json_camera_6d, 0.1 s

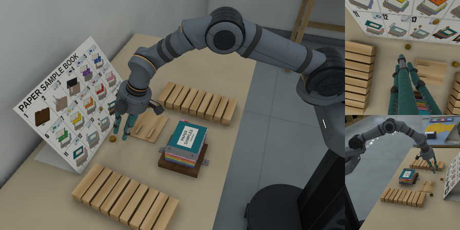R -173 58 992, -32 68 66, -46 -72 52, 28. Base. Camera 832, 0 -70 -72
{"arm": {"position": [-0.173, 0.058, 0.992], "rotation": [-0.826, 0.135, -0.547, -0.461, -0.721, 0.518], "gripper": 0.028}, "base": [0.000, 0.000, 0.000]}

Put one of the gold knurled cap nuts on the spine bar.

{"arm": {"position": [-0.212, 0.058, 1.010], "rotation": [-0.715, 0.189, -0.673, -0.580, -0.699, 0.419], "gripper": 0.028}, "base": [0.000, 0.000, 0.000]}
